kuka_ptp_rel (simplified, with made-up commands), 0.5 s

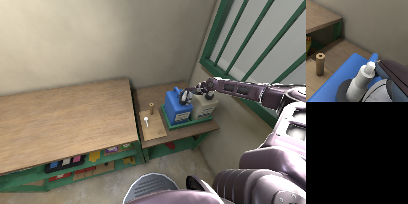R joints 98 72 -121 92 109 -32 9, 499 -318 258, -12 35 -93, 99 10 -9, 59, tips 12 3 105, 20 75 105, 5 75 105, -8 34 55, -18 32 49. Torso joints 636. Base. Head -14 49. Camera 126 -23 735, 64 -16 -75, -25 -97 0

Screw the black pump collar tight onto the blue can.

PTP_REL {A1 -11.96, A2 -14.19, A3 15.17, A4 -29.41, A5 22.21, A6 -35.19, A7 -56.86}
